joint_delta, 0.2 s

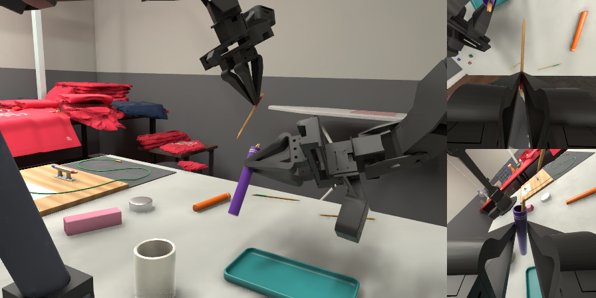R joints 41 16 119 101 57 83, 293 -43 136, -16 95 -26, 82 -2 -57, 14. L joints 52 27 55 4 72 31, 401 7 229, 21 -39 -89, 39 87 -29, 3. Camera -141 -219 256, 87 45 -20, 47 -88 3

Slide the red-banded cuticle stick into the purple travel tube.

R500500500500500500496 L542485496458450514497
